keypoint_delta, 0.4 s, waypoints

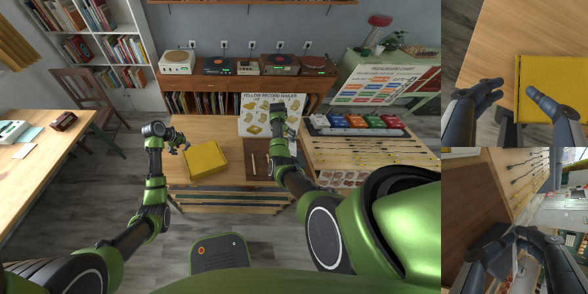R 432 697 556, 77 56 -32, 52 -83 -21, 0, tips 0 -6 144, 12 9 146, -12 8 145. L -226 683 471, -6 99 13, 95 2 32, 36, tips 0 27 146, 12 -26 147, -12 -25 147. Base. Head -10 54. Camera 833, 0 81 59, 100 0 0

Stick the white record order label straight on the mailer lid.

R446452522481533572489538584t500500501i500498500m500498500 L500500500504500501496500499t500500500i500499500m500500500
